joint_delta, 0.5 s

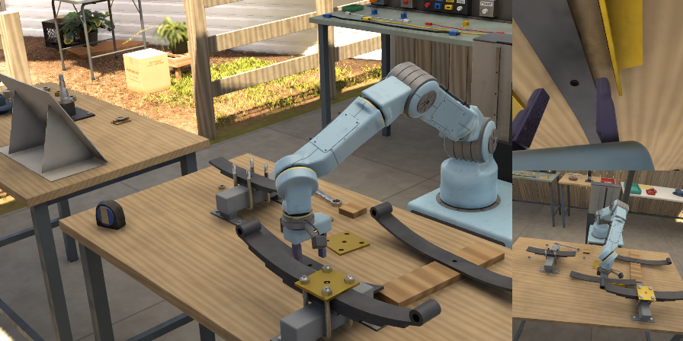R joints -16 52 -26 72 5 71 60, 691 25 28, 1 1 -100, 100 -5 1, 57. Torso joints 475. Camera 1645 1115 824, -57 -73 -37, -77 64 -7

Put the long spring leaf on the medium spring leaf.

R499505504515512476503500
